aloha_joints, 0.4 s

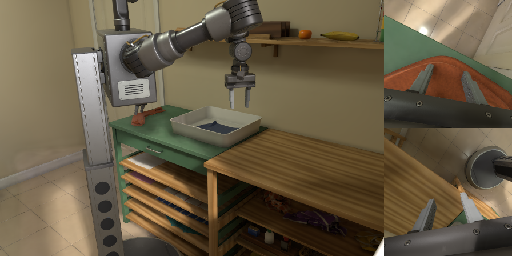R joints 121 43 -117 127 -73 15 93, 433 -289 342, 0 0 -100, -98 22 0, 48. L joints 3 46 46 46 -32 -77 -72, 224 843 28, -23 27 -94, 75 67 0, 56. Torso joints 858. Base. Camera -150 -1420 704, 30 89 -34, 94 -33 -4
[0.054, 0.797, 0.804, 0.799, -0.562, -1.335, -1.256, 0.51, 2.112, 0.749, -2.039, 2.218, -1.271, 0.256, 1.632, 0.44, 0.858, 0.000, 0.000, 0.000]

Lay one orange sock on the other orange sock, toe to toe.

[0.040, 0.724, 1.033, 0.968, -0.693, -1.472, -1.220, 0.51, 2.111, 0.749, -2.039, 2.217, -1.271, 0.256, 1.631, 0.44, 0.858, 0.000, 0.000, 0.000]
